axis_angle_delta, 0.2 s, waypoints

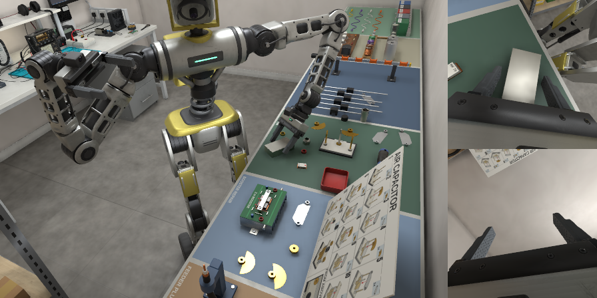R 331 -280 489, 66 75 -6, -72 66 20, 110. L 182 237 26, 6 -62 -78, -100 -10 0, 76. Base. Camera 1045 -276 772, -76 25 -60, 37 93 -7

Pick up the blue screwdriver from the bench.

right position: 0.0 0.0 0.0
left position: 0.3 1.3 2.3; rotation: 0.32 -0.03 0.95 0.8; gripper: 7.3
base: 0.0 0.0 0.0
